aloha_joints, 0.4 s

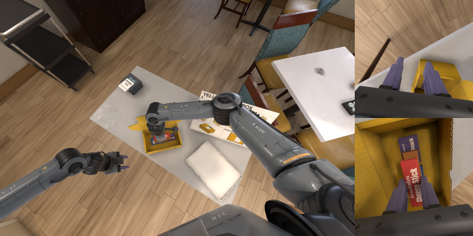R joints 62 6 -97 72 -71 -23 71, 427 4 901, 0 0 -100, -99 13 0, 28. L joints 75 58 -113 114 -48 -11 41, 343 230 953, -3 -26 -97, 99 -13 0, 40. Torso joints 676. Base. Head -20 69. Camera 212 -19 1703, 34 -13 -93, -35 -94 0
[1.302, 1.014, -1.980, 1.994, -0.841, -0.186, 0.723, 0.43, 1.088, 0.110, -1.695, 1.251, -1.241, -0.398, 1.235, 0.29, 0.676, 0.000, 0.000, 0.000, -0.356, 1.201]

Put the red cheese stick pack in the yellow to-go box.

[1.302, 1.012, -1.979, 1.993, -0.841, -0.186, 0.723, 0.43, 1.024, 0.070, -1.738, 1.107, -1.131, -0.395, 1.123, 0.26, 0.676, 0.000, 0.000, 0.000, -0.356, 1.200]
